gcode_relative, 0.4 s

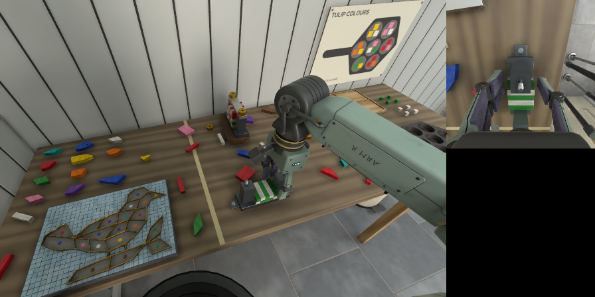R 488 -247 51, 0 0 -100, -100 0 0, 59. Base. Camera 234 -24 486, 67 -21 -71, -30 -95 0

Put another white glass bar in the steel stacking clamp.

G91 G1 X9.9 Y-3.2 Z64.8 A0.0 B-0.1 C0.7 S56.0
